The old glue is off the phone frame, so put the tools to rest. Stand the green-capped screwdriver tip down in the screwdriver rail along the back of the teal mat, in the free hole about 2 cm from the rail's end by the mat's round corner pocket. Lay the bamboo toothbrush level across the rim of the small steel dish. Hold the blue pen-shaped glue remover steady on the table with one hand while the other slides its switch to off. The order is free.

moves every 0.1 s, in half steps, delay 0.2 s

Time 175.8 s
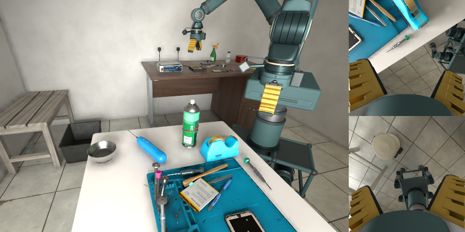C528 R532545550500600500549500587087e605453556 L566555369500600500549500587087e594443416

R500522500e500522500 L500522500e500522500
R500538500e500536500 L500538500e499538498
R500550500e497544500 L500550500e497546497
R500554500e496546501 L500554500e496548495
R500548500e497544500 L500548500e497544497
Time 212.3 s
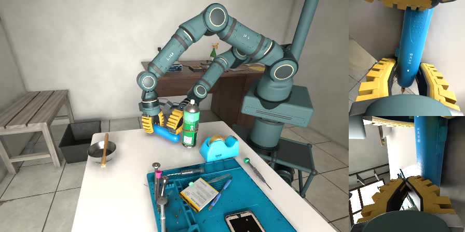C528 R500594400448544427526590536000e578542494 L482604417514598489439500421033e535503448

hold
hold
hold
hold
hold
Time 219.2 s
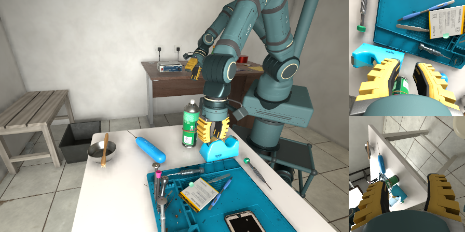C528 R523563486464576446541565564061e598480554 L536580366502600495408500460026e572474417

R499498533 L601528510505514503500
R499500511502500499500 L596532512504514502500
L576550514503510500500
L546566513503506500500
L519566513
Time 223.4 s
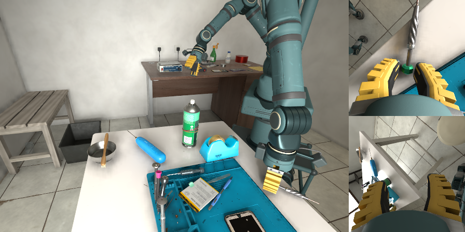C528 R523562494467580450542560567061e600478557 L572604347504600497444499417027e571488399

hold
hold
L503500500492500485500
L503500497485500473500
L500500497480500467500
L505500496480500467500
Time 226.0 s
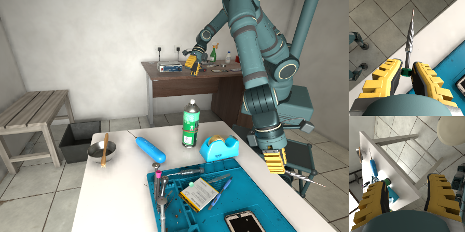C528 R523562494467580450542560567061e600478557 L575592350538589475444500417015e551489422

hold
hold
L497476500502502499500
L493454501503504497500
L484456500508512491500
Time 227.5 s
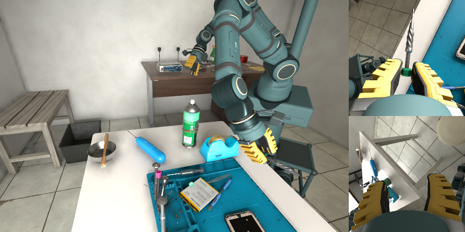C528 R523562494467580450542560567061e600478557 L560581349558578476423542453015e546493427

L470494497516526478500
L469494498516526478500
L469494498516526478500
L468494496516528478500
L468494496516528478500
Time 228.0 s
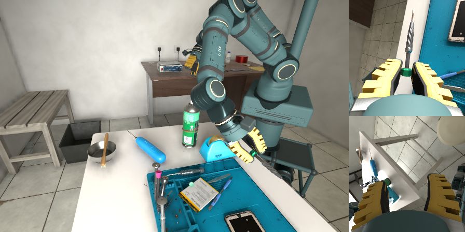C528 R523562494467580450542560567061e600478557 L552579348566570472425563479015e542498428

L469494498516526478500
L469494498517524480500
L469494498517526480500
L470494497516526478500
L470494499516526478500
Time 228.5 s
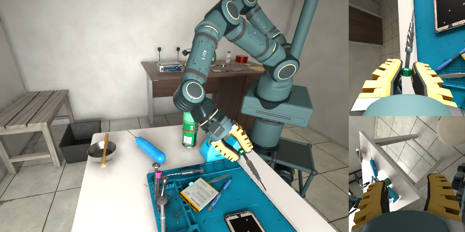C528 R523562494467580450542560567061e600478557 L543578348571561465438578508015e540502428

L469494498516526478500
L470494497514526480500
L468494496516526478500
L468494496516526478500
L470494497516526478500
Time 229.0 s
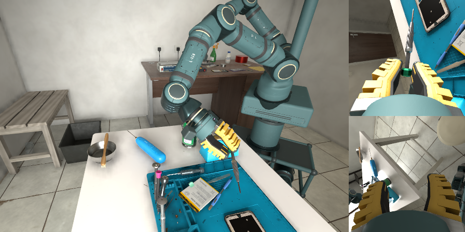C528 R523562494467580450542560567061e600478557 L535576347573552456459585532015e537506430

L469494498517526480500
L469494498517526480500
L469494498516526478500
L469494498516528478500
L468494496516528478500
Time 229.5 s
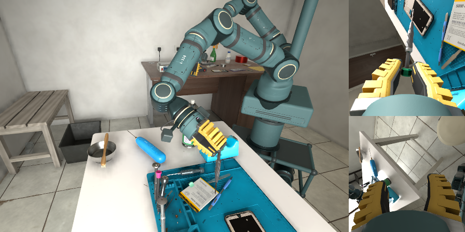C528 R523562494467580450542560567061e600478557 L526574346571545446486584552015e536509430

L468492496514526480500
L469494498514526480500
L469494498517526480500
L469494498517526480500
L470494497516526478500
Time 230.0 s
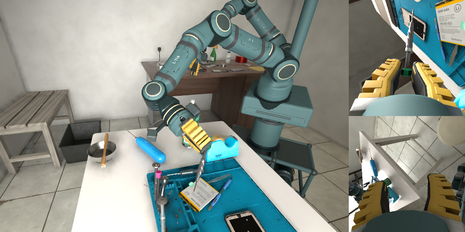C528 R523562494467580450542560567061e600478557 L517572346563540434520574564015e535510432

L469494498516526478500
L466494498516526478500
L468494496516528478500
L470496497516528478500
L469494498517526480500
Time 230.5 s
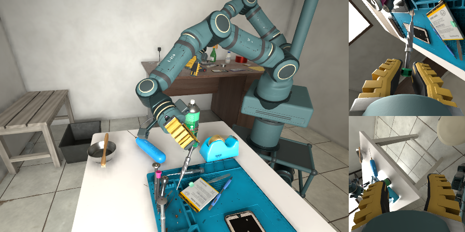C528 R523562494467580450542560567061e600478557 L509571345555539426547559566015e535510432

L469492498517526480500
L469492498516526478500
L469494498514526480500
L468494496517526480500
L468494496517526480500
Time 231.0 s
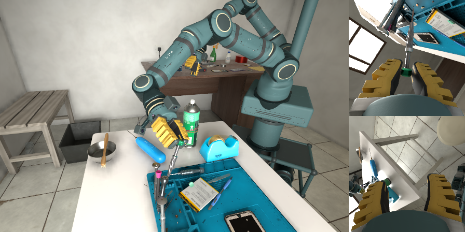C528 R523562494467580450542560567061e600478557 L501569344544540420571538559015e535509432

L468494496516528478500
L469496498516528478500
L469494498516526478500
L469494498517526480500
L469496495517526480500
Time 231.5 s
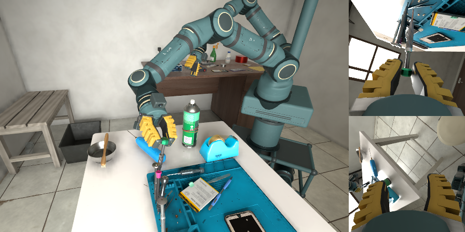C528 R523562494467580450542560567061e600478557 L491568344532546417591512541015e537508430

L472500492515526481500
L481516487509518486500
L495530483505510493500
L499526487
L500508494
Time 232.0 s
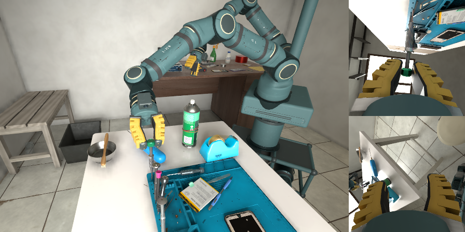C528 R523562494467580450542560567061e600478557 L487571341524550417596497526015e537510426

hold
hold
hold
L500504500
L502510499
L502512499
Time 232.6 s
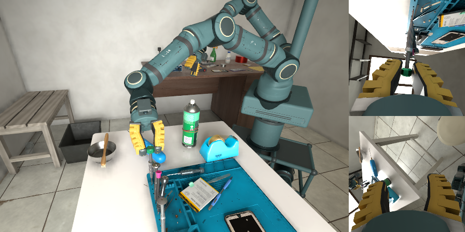C528 R523562494467580450542560567061e600478557 L487572340524550417597497526015e537511426

L500512500
L500510500
L500510500
L500510500
L500510500
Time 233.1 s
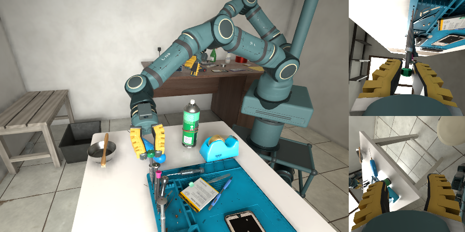C528 R523562494467580450542560567061e600478557 L487575340524550417597497526015e536512425

L500510500
L500512500
L498510501
L498508501
L500506500
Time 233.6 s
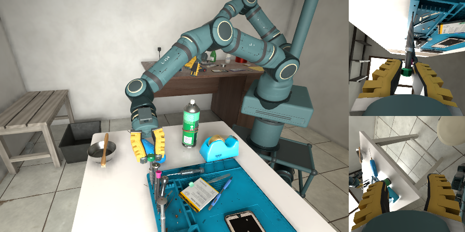C528 R523562494467580450542560567061e600478557 L487578340524550417597497526015e535514425

hold
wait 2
L500500500500500500529
L498500501
L497498508
L493494519
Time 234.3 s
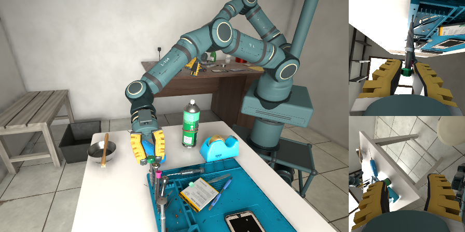C528 R523562494467580450542560567061e600478557 L487579340524550417597497526016e535515425

L491488529
L490478538
L487452543
L486428544
L489428539
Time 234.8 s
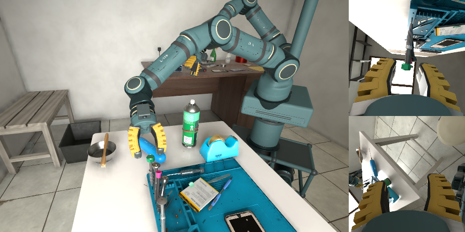C528 R523562494467580450542560567061e600478557 L485575347524550417597497525038e536510430

L492446528
L495472512
hold
hold
hold
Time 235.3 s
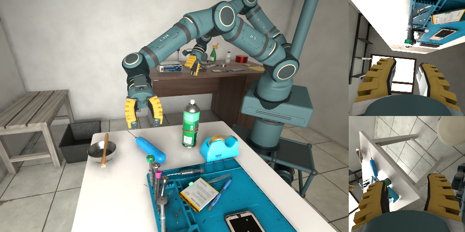C528 R523562494467580450542560567061e600478557 L482561355524550417597497526038e538502433

hold
hold
hold
hold
hold
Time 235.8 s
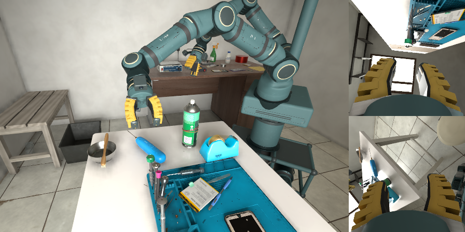C528 R523562494467580450542560567061e600478557 L482561355524550417597497526038e538503433

hold
hold
hold
hold
hold
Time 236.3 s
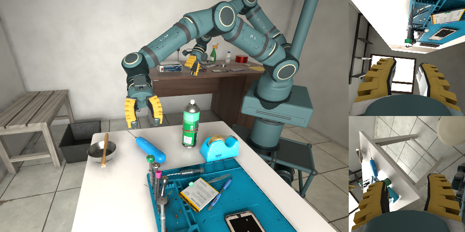C528 R523562494467580450542560567061e600478557 L482561355524550417597497526038e538503433

done
